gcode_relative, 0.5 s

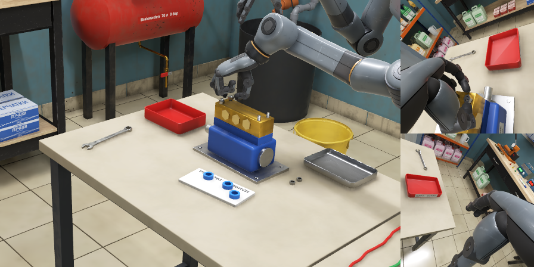R 480 -174 263, 0 0 -100, 100 0 0, 96, tips 17 -13 122, 29 106 123, 6 107 125, -18 107 121. L 567 165 144, -1 0 -100, -99 12 1, 8, tips 15 -28 107, 25 -62 109, 6 -44 69, -13 -40 61. Base. Camera 634 1745 787, 0 -90 -43, -100 -3 5

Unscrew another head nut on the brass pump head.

T2 G91 G1 X0.8 Y-2.1 Z-0.8 A0.1 B-0.2 C-53.3 S1.7
T2 M100 (thumb) 1.2 -5.0 0.0
T2 M100 (index) -0.5 5.5 0.0
T2 M100 (middle) 0.0 0.2 3.6
T2 M100 (ring) 0.1 0.1 3.6
